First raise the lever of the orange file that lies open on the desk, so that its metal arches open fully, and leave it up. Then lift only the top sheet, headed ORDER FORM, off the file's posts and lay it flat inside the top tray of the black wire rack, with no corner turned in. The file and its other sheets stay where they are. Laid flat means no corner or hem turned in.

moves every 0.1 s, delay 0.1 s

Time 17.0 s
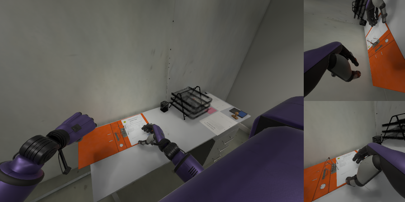C535 R481703411426561530523481595097t526520717i537643720m507643719r478645713l452648692e607678262 L389654381457572554437520425007t526453718i537403719m510438626r484442616l467446618e347650218

R497499498l499499500e499500515 Ll502499497
Ll502499497
R500500499 Ll502498497
Rl500500499
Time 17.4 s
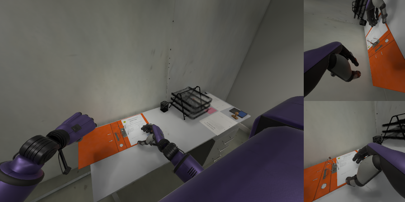C535 R480703411426561530523481595097t526520717i537643720m507643719r478645713l451648691e608677263 L389654381457572554437520425007t526453718i537403719m510438626r484442616l466445616e347650218

Ll502498497
Ll502498497
R499499498
R498499498 Ll502498497
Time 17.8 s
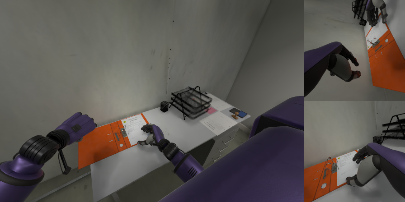C535 R480703411426561530523481595097t526520717i537643720m507643719r478645713l452648690e608677263 L389654381457572554437520425007t526453718i537403719m510438626r484442617l466443612e347650218

R497500498l500499501
R498500498 Ll502499497
R499499498
Ll502499499
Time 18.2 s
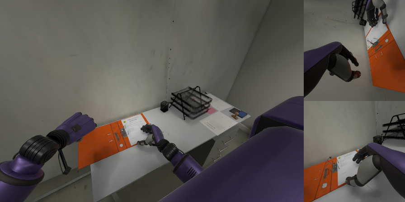C535 R479703410426561530523481595097t526520717i537643720m507643719r478645713l452648691e607678263 L389654381457572554437520425007t526453718i537403719m510438626r484442617l466442609e347650218

hold
hold
R499499498e497501513
R497499497e499500515
